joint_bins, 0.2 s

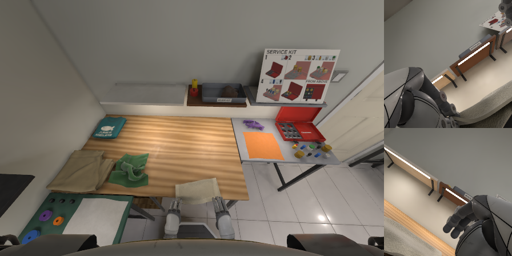R joints -5 35 -84 81 -100 -80 135, 277 -126 52, 78 11 -62, 61 8 79, 56, tips 13 15 134, 25 87 135, 7 87 135, -11 87 131. L joints -1 19 -84 57 -104 -90 144, 305 73 14, 88 -8 -47, -47 4 -88, 0, tips 17 -42 135, 26 -53 135, 6 -53 136, -11 -51 132. Torso joints 921. Base. Head 0 48. Camera 130 -1 838, 67 0 -74, 0 -100 0

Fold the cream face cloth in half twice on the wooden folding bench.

128 126 128 125 127 127 129 137 128 128 128 128 128 128 128 128 128 128 128 128 128 132 128 137 130 132 122 0 128 128 128 128 128 128 128 128 128 128 128 128 128 128 128 128 128 128
